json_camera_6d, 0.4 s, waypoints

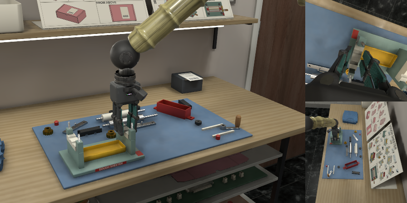R -86 78 1062, -3 93 37, -87 16 -47, 33. Base. Camera 562, 3 -93 -37
{"arm": {"position": [-0.086, 0.078, 1.062], "rotation": [0.499, 0.331, -0.801, -0.866, 0.163, -0.473], "gripper": 0.033}, "base": [0.000, 0.000, 0.000]}

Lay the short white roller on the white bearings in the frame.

{"arm": {"position": [-0.086, 0.073, 1.061], "rotation": [0.499, 0.332, -0.800, -0.866, 0.162, -0.473], "gripper": 0.033}, "base": [0.000, 0.000, 0.001]}
